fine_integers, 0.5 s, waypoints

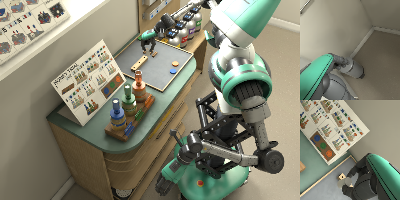R 404 -316 1043, 1 0 -100, 97 -25 1, 8, tips 15 30 124, 15 61 126, 7 45 62, -10 42 56, -22 42 51. L 350 454 970, -1 1 -100, -82 -57 0, 96, tips 15 12 123, 21 -106 124, 4 -106 125, -12 -107 122, -28 -104 102. Base. Camera 448 1001 2083, -3 -67 -74, -100 5 -1
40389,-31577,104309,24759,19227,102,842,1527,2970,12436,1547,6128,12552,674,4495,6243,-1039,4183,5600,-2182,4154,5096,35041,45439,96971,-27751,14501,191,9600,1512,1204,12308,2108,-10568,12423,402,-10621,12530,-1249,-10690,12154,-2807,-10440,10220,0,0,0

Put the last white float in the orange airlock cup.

45508,-16575,109080,21905,22439,125,0,1609,4080,12150,1748,4994,12211,669,4444,6267,-1017,4168,5613,-2112,4093,5135,35034,45441,96974,-27754,14505,182,9600,1512,1204,12308,2108,-10568,12423,402,-10621,12530,-1249,-10690,12154,-2807,-10440,10220,-10,1,1
